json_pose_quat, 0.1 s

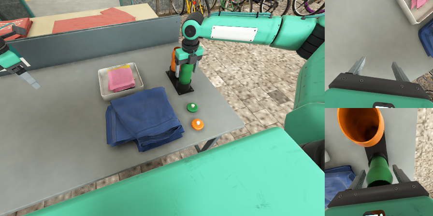R 582 -297 105, -1 -2 -100, 2 -100 2, 82. L 638 330 185, -1 -1 -100, -78 -62 1, 81. Base. Camera 124 -23 540, 55 -18 -82, -32 -95 0
{"right": {"position": [0.582, -0.297, 0.105], "rotation": [0.008, 1.000, 0.009, -0.003], "gripper": 0.082}, "left": {"position": [0.638, 0.330, 0.185], "rotation": [0.005, 0.901, -0.434, -0.001], "gripper": 0.081}, "base": [0.000, 0.000, 0.000]}

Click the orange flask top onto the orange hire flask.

{"right": {"position": [0.583, -0.297, 0.123]}}
